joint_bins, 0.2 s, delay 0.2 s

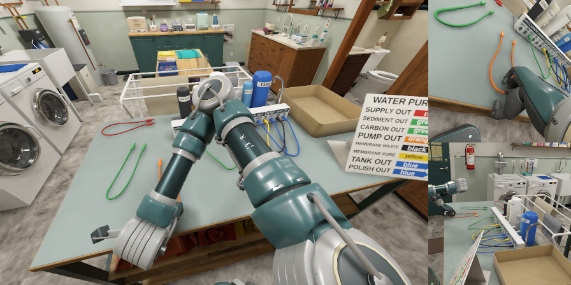R joints 99 18 -121 136 -120 98 -23, 362 -44 855, 0 0 -100, 81 -58 0, 27, tips 16 19 106, 16 78 106, 7 43 74, -10 40 65, -22 40 57. Torso joints 653. Base. Head -36 43. Camera 120 -51 1380, 59 -43 -68, -59 -81 0

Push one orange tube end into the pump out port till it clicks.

128 127 129 128 129 129 129 121 126 123 133 127 132 134 128 128 128 128 128 128 128 128 128 128 128 128 128 128 128
